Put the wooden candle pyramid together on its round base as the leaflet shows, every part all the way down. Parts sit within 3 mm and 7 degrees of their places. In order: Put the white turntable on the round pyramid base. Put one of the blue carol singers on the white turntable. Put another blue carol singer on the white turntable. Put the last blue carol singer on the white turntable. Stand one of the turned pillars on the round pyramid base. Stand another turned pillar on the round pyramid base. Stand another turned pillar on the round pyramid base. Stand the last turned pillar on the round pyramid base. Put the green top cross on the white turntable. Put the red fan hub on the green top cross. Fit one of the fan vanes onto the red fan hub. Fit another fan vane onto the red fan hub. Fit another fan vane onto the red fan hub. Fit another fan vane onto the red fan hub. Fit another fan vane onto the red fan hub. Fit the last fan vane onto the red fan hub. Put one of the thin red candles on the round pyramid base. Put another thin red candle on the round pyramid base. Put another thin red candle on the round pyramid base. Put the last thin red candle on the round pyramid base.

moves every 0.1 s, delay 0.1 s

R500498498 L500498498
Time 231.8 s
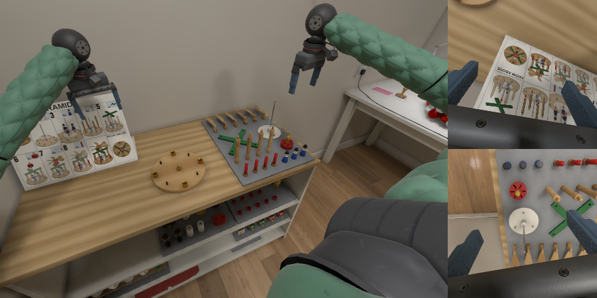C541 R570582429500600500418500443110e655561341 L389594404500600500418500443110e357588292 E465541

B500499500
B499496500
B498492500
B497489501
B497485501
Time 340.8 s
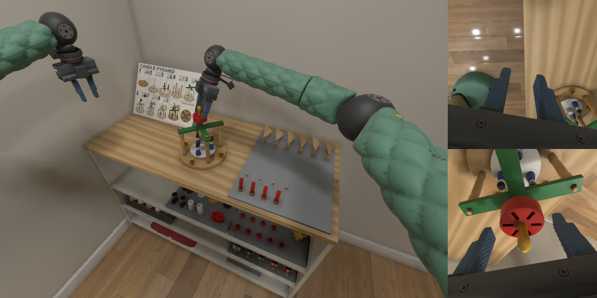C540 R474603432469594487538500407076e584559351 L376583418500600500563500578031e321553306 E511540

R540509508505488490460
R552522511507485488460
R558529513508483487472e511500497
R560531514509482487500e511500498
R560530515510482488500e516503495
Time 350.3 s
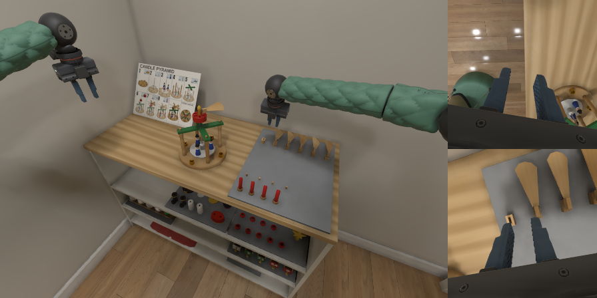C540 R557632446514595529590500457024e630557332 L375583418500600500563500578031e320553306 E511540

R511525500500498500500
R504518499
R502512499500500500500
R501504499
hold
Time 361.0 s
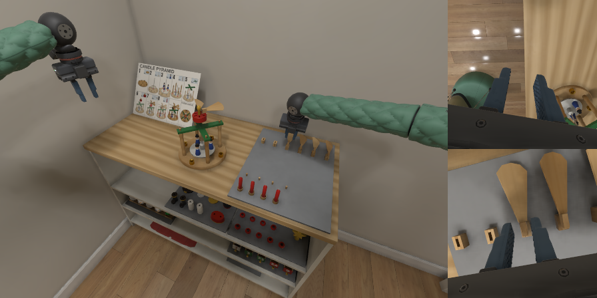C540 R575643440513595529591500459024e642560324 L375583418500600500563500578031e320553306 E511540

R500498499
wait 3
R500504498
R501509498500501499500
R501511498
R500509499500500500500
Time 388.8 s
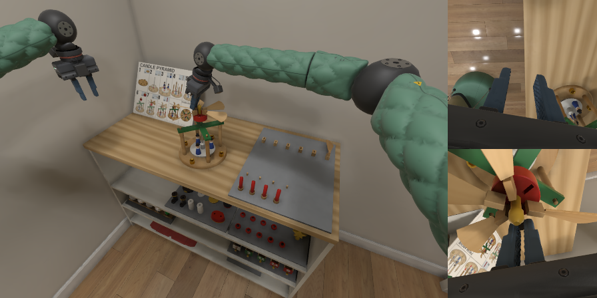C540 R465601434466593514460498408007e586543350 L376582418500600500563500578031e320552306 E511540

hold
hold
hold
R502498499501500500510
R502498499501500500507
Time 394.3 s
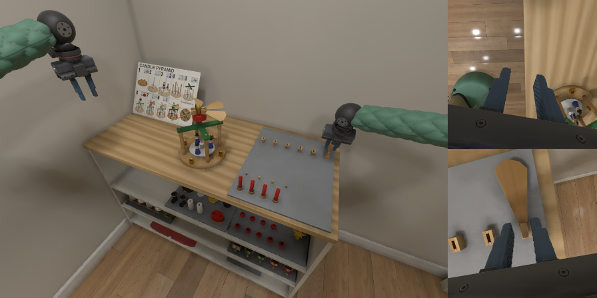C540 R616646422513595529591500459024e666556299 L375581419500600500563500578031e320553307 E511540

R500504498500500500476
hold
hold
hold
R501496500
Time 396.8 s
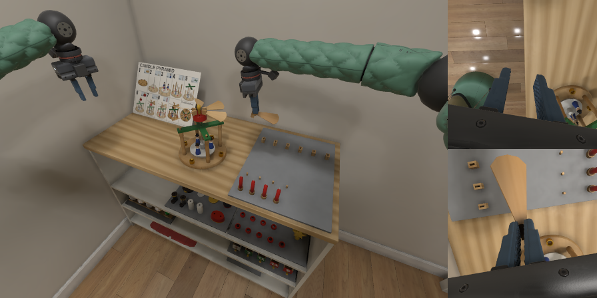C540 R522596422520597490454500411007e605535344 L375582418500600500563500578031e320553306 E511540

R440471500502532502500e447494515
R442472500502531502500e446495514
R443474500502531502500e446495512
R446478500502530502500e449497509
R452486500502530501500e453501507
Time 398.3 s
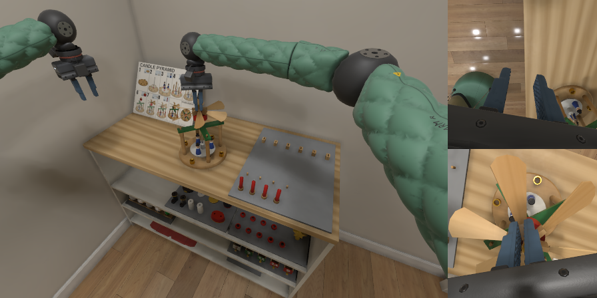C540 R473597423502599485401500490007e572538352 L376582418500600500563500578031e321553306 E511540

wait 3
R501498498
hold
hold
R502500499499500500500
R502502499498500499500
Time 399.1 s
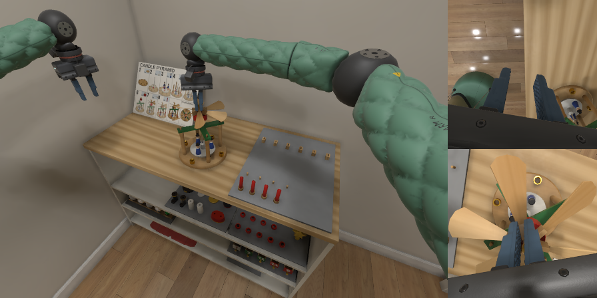C540 R473598423502599484401500490007e572539352 L376582418500600500563500578031e321553306 E511540

R501502498
R501501497
R502501497
R501501497499500500500
R501501499493500500500
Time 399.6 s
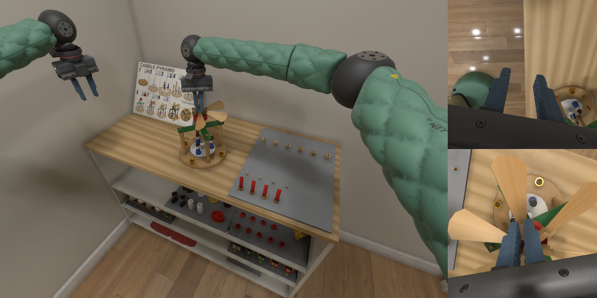C540 R473599423503598482401501490007e572540352 L376582418500600500563500578031e321553306 E511540

R500503502488501499500
R500505503486501498500
R500505502487500498500
R501502499493500499500
hold
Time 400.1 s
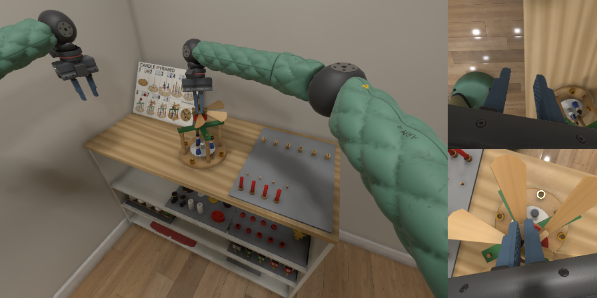C540 R473602424505592462400501490007e560546353 L376582418500600500563500578031e321553306 E511540

R503497498500500500500
hold
R500499499
R500500499500500500510
R500499499500500500507
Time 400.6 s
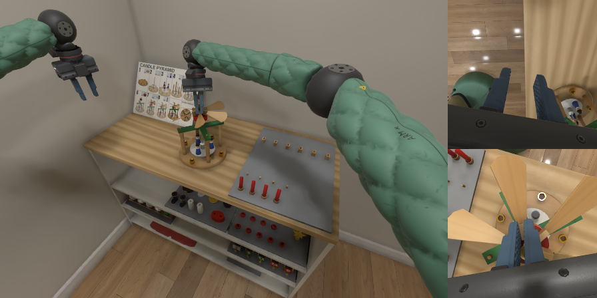C540 R473602424505592461400501490007e560546353 L376582418500600500563500578031e321553306 E511540

R501498498
hold
hold
hold
R501497499
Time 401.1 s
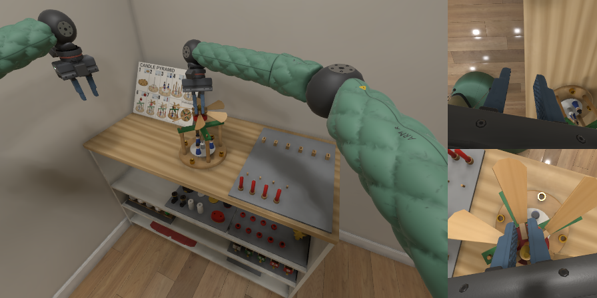C540 R473602424505592461400501490014e560546353 L376582418500600500563500578031e321553306 E511540

R501491499
R501483498e485494499
R504474494502501500500e495489499
R508469489505502501518e508486500
R515477482511505501500e532485497
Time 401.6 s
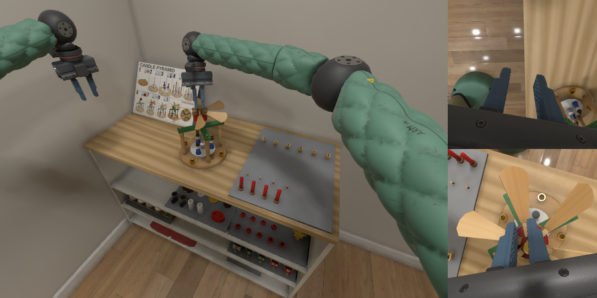C540 R475592422504593465400501492020e565539352 L376582418500600500563500578031e321553306 E511540

R521490475518508501500e551487494
R526502468521509501500e559489490
R529512463522510500500e560491486
R531517460522510499500e554492484
R533519459522510499500e550492482
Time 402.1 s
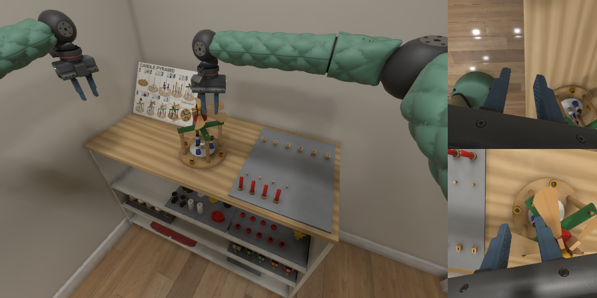C540 R488595405501600503400501509032e599530345 L376582418500600500563500578031e320553307 E511540

R535518457523510498500
R536518456523510496500
R536520457523510495500
R534523460523511494500
R529531468524511492500
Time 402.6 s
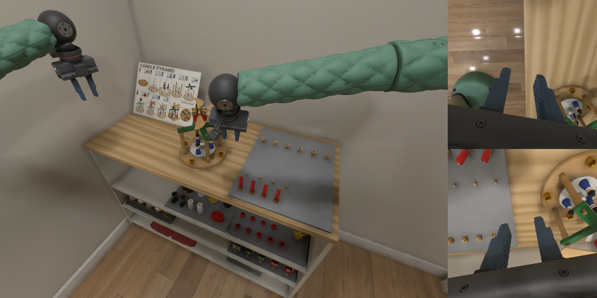C540 R507606383513589545404500529032e619524336 L375582418500600500563500578031e320553307 E511540

R523539476523511491500e482513512
R514541485518509493500e477520516
R507539493511505496500e480526514
R504535497504502497500e486526511
R503528498501501499500e489522508
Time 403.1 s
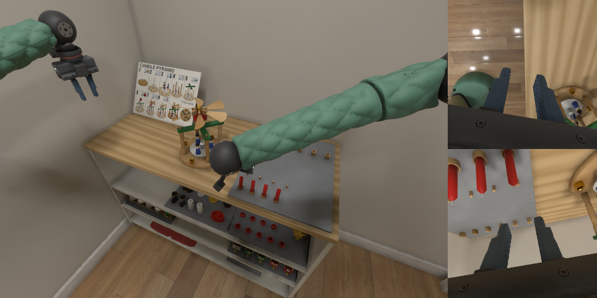C540 R514627376529571564409500540032e612533341 L375582419500600500563500578031e321553307 E511540

R501520498e492516506
R501512498
R500506499
hold
hold
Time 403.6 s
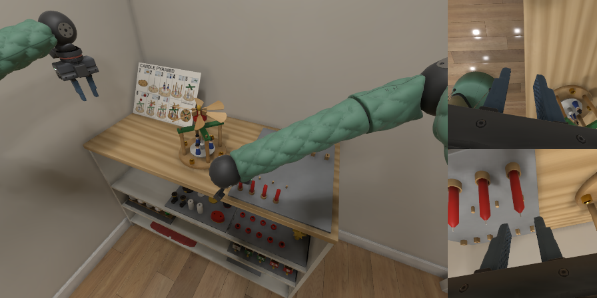C540 R514635376529571564409500541032e610538342 L375582418500600500563500578031e321553307 E511540

hold
R502505499
R502511499
R501515499
R500516499e493513504
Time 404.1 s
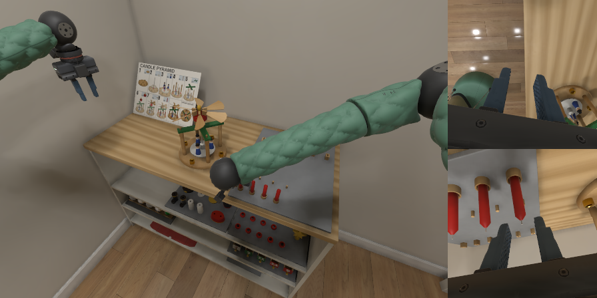C540 R514639376529571564409500541032e610542343 L375582419500600500563500578031e321553307 E511540

R501514499e494510503
R501510499 Le504501507
R500506499
R500502499500500500468
R501502498
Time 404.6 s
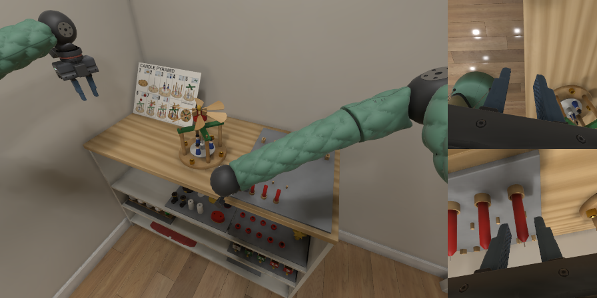C540 R514645377529571564409500541032e609545344 L375582418500600500563500578031e321553307 E511540

hold
hold
R501498499
R501492499
R500484500
R498479505500497500500
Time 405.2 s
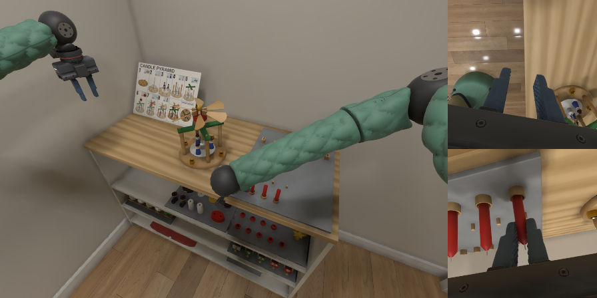C540 R514643376529571564409500541013e610543343 L375582418500600500563500578031e321553307 E511540

R494478514500493500500
R489485527501484500500e503484497
R483492540501474500500e505484496
R480495547500468501500e509488494
R478495550500466501500e508490495
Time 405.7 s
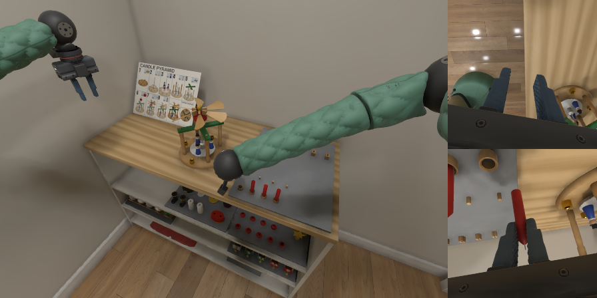C540 R508636391509571570401501512013e613534341 L375582419500600500563500578031e321553307 E511540

R478495548500466501500e503491497
R479494545500467501500e499492499
R482495540500470501500e491491502
R485496533501475501500e483488505
R488501525501481500500e480492507
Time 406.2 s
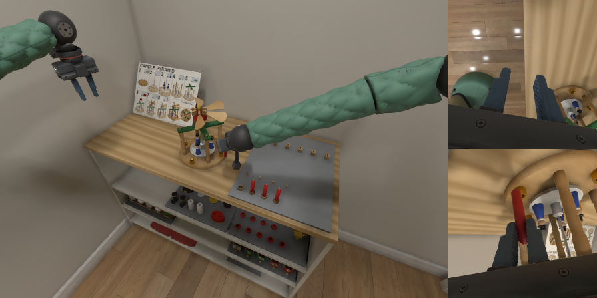C540 R496634416468571563411500455013e612526339 L375582418500600500563500578031e320553307 E511540

R492505518500487500500
R497508509
R500507502
R501504499
R501500499
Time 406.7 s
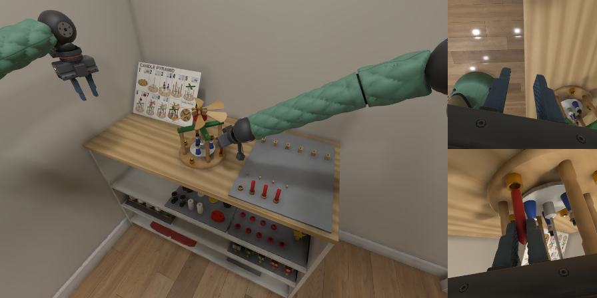C540 R493638423459571557419500442013e609527341 L376582418500600500563500578031e321553307 E511540

hold
hold
hold
hold
R501501499
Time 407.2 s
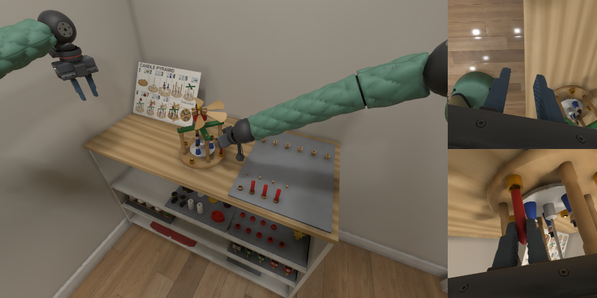C540 R493638423459571557419500442013e609527341 L375582418500600500563500578031e321553307 E511540

R501504499
R500506499
R500507499
R501508498
R501508498
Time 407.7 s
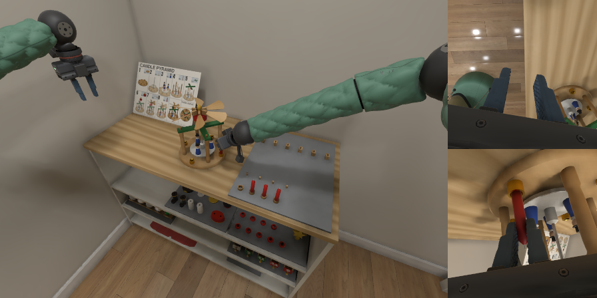C540 R493642423459571557419500442013e609532342 L375582418500600500563500578031e321553307 E511540

hold
hold
hold
R501500498500500500513
hold
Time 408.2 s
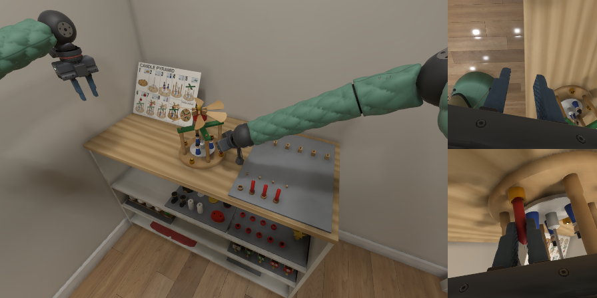C540 R493643423459571558419500442013e609533342 L375582418500600500563500578031e321553307 E511540

hold
hold
hold
R503493494
R507487490e500488498
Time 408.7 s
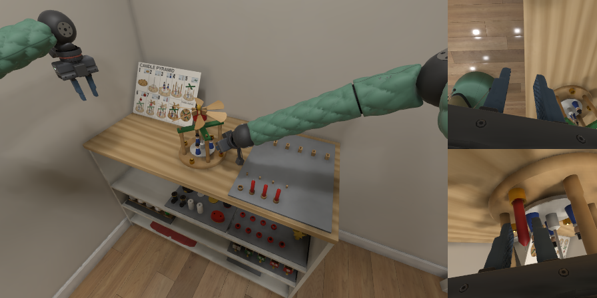C540 R493643422459571557419500442026e610533341 L375582418500600500563500578031e321553306 E511540

R510481486e503485496
R512478481500503500507e508488494
R518484472500513500500e515500493
R523490464500522500500
R528493456500530500500e514517496
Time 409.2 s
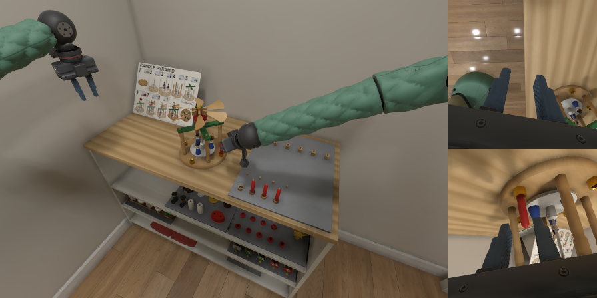C540 R501635410470571564409500457033e620530336 L375582418500600500563500578031e320553307 E511540

R532495449500535500500e507515499
R532495447500535500500e500514502
R532495448500535499500e497513504
R529496452500531499500e492512506
R524497458500527499500e494513506
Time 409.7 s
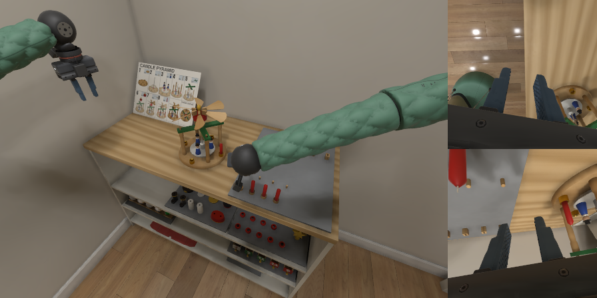C540 R518632383513571569402500518033e623535336 L375582419500600500563500578031e320553307 E511540

R520499467500521499500e495513505
R516503474500515499500e496513504
R509504484500508500500e496509503
R504507492500503500500e496508503
hold
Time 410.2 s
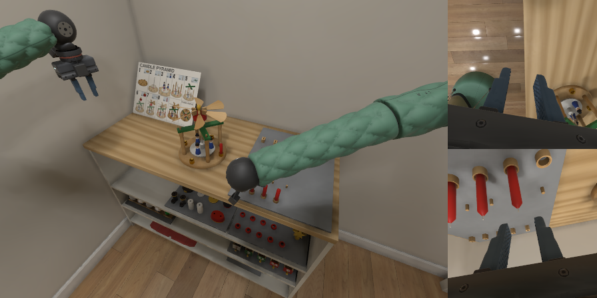C540 R525634372528571565408500540033e622539337 L375581419500600500563500578031e320553307 E511540

hold
hold
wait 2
R500500499
hold
hold
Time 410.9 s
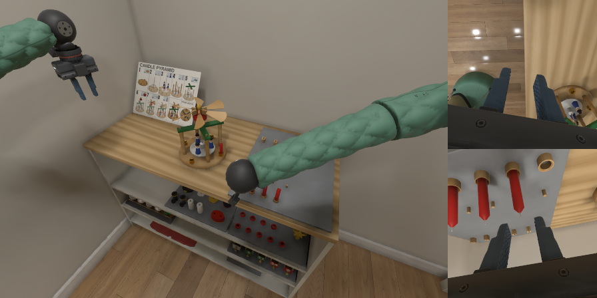C540 R524634372529571565409500540033e622540337 L375581419500600500563500578031e321553307 E511540

hold
R501505499
R501511499
R501515499
R501516499e495513504
R500513499e495510504
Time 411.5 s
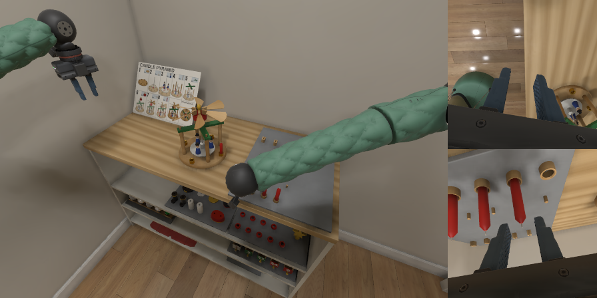C540 R525640372529571565409500540033e621544338 L375581419500600500563500578031e321553307 E511540

R500510499e496509503
R500507498e495507503
R501503499500500500468
R501500499
hold
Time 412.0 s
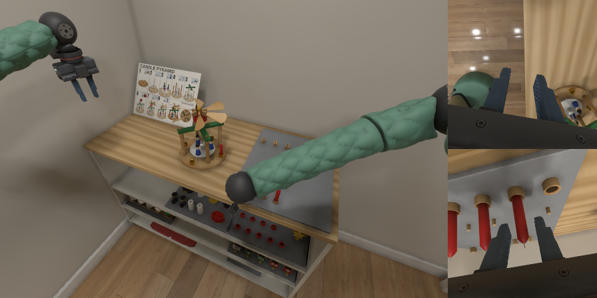C540 R525646372529571565409500541033e620548339 L375583418500600500563500578031e320554307 E511540

hold
hold
hold
R500497499
R500491499
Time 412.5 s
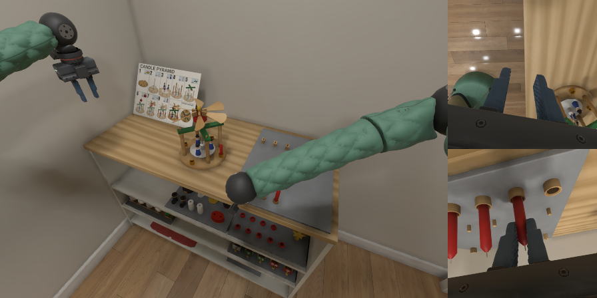C540 R525646372529571565409500540013e620548339 L375583419500600500563500578031e320553307 E511540

R500484500
R494479504e494489502
R484479509e484489507
R469486518e470497514
R458493526e461506518
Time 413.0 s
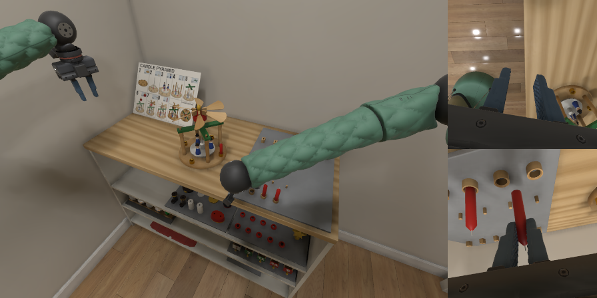C540 R517636377529571565409500541012e614542341 L375582419500600500563500578031e320553307 E511540

R451496530e452508520
R448496532e449508519
R447495532e448509517
R449497531e450512514
R448495532e448509512
